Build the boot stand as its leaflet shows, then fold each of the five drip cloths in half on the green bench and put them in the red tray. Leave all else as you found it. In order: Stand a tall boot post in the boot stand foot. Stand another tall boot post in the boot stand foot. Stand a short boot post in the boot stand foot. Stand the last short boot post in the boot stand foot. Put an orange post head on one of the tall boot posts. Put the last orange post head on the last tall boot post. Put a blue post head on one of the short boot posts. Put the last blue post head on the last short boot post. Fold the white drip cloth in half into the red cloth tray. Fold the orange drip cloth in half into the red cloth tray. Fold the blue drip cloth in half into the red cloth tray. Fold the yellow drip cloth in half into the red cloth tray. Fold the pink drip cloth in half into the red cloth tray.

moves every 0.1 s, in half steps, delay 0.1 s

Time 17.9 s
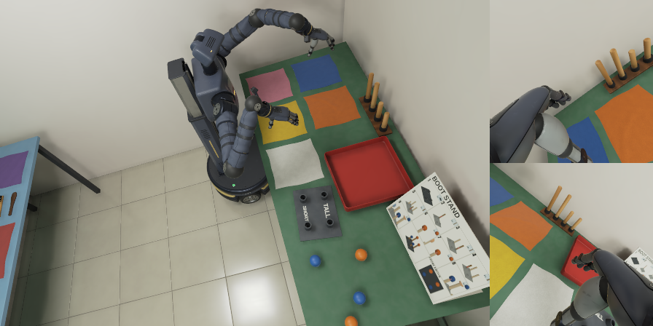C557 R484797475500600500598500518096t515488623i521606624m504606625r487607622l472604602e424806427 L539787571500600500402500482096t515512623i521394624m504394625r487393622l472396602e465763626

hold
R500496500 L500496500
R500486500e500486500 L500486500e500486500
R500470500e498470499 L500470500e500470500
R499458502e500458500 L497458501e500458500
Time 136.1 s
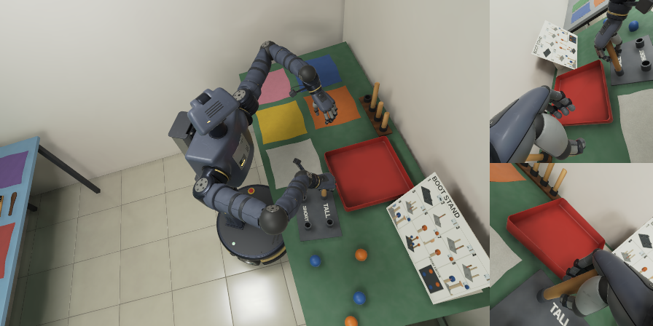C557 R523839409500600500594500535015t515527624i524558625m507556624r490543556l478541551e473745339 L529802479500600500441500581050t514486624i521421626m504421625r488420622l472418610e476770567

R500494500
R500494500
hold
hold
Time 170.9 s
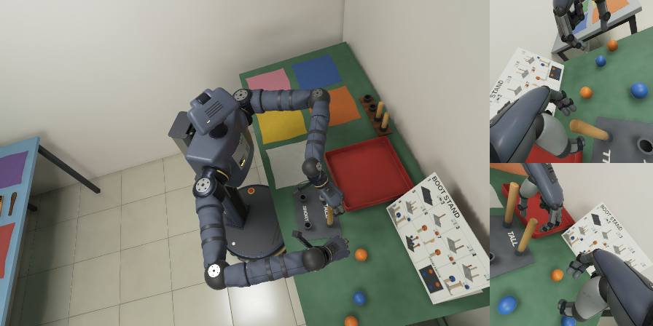C557 R520808327500600500581500558045t515517624i524577625m506577625r490540566l479539560e423764302 L524817374500600500434500576044t515483624i524424625m506423625r490460566l478460559e525761472

L553476575500488500500
L557494586500486500500
L559502588501488503500
L559502587502488501500
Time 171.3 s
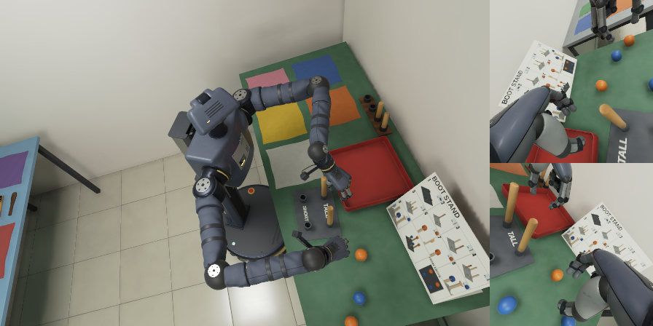C557 R520808327500600500581500558045t515517624i524577625m506577625r490540566l479539560e423764302 L532808387501600500429500571044t515483624i524424625m506423625r490460566l478460559e526758487

L558504584500486500500
L557504586500486500500
L559504588502486501500
L559504588502486501500
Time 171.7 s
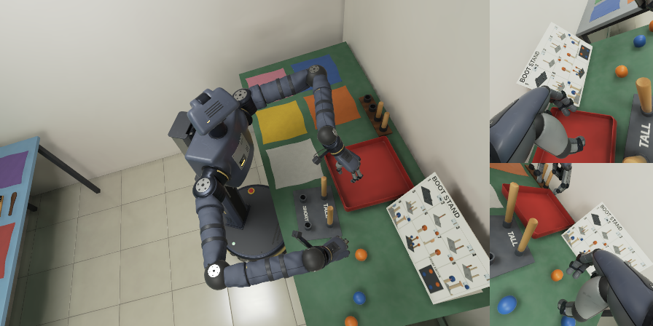C557 R520808327500600500581500558045t515517624i524577625m506577625r490540566l479539560e423764302 L546808407500600500422500563044t515483624i524424625m506423625r490460566l478460559e525759504

L557504588500486500500
L554504589500486500500
L553506591500484500500
L552508590501482498500
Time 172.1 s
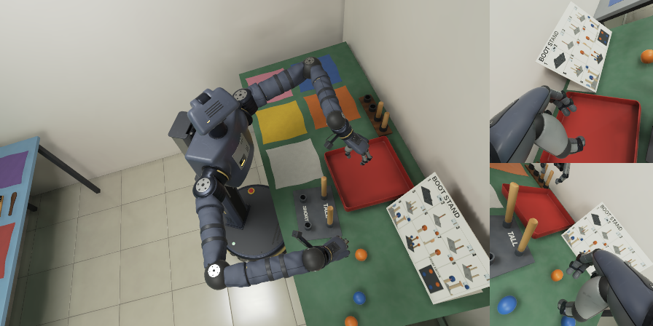C557 R520808327500600500581500558045t515517624i524577625m506577625r490540566l479539560e423764302 L558809427500600500416500554044t515483624i524424625m506423625r490460566l478460559e521761520

L551510592501482498500
L549510591500482500500
L549510591500480500500e475504544
L549510591500480500500e474500541
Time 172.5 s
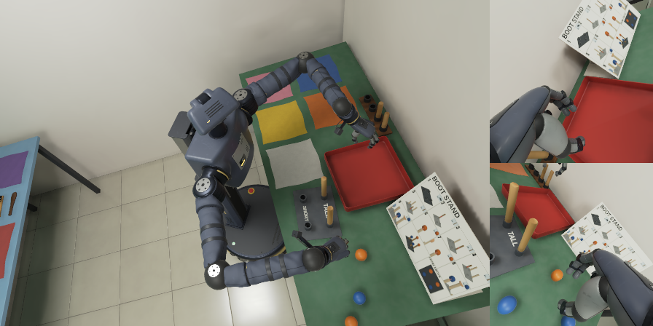C557 R520808328500600500581500558045t515517624i524577625m506577625r490540566l479539560e423764302 L569811446500600500410500543044t515483624i524424625m506423625r490460566l478460559e516764532

L549508591500480500500
L548508593502482501500
L548508593502482501500
L549510591500482500500
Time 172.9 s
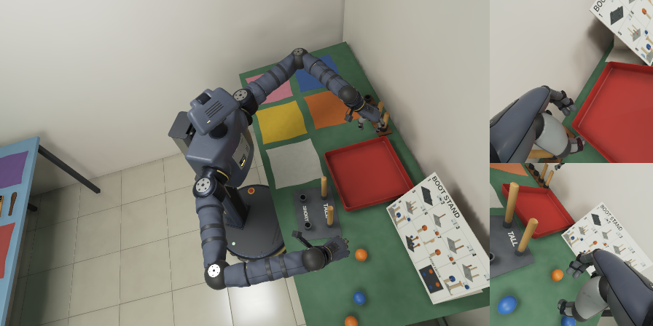C557 R520808328500600500581500558045t515517624i524577625m506577625r490540566l479539560e423764303 L580813466500600500404500529044t515483624i524424625m506423625r490460566l478460559e510765540

L549510591501480498500
L549510591501480498500
L549510591500482500500
L549510591500482500500
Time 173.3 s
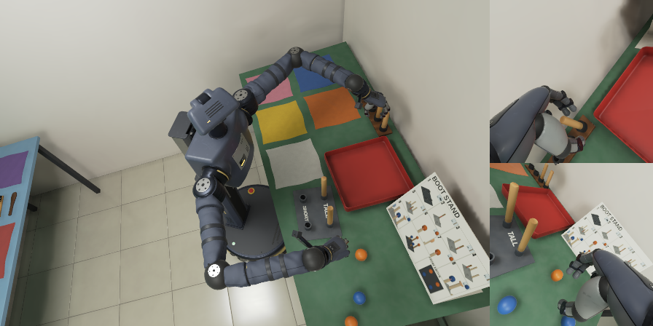C557 R520808328500600500581500558045t515517624i524577625m506577625r490540566l479539560e423764303 L590816486500600500401500515044t515483624i524424625m506423625r490460566l478460559e507767545

L549510591501480498500
L546512588501482498500e500496500
L539516577500484500500e503502497
L532520561501488498500e507504494
